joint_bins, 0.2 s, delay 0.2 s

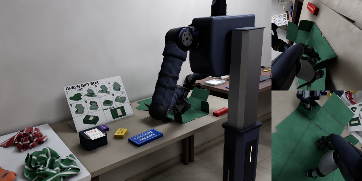R joints 47 36 -86 82 87 -41 -57, 435 -98 19, 0 -5 -100, -2 100 -5, 78, tips 15 -1 124, 22 92 126, 4 93 125, -12 95 122, -28 96 107. L joints -6 28 -50 119 6 -51 -38, 320 31 65, 50 12 -86, -9 99 8, 28, tips 15 -25 124, 24 -69 125, 7 -69 125, -10 -40 66, -21 -39 60. Torso joints 830. Base. Camera -809 959 658, 84 -47 -28, -50 -86 -7

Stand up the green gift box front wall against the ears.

128 128 128 128 128 128 128 218 128 128 128 128 129 128 128 128 128 128 128 128 128 128 128 128 128 128 128 128 128 128 35 128 125 128 128 131 128 128 132 128 128 128 128 128 128 128 128 128 128 128
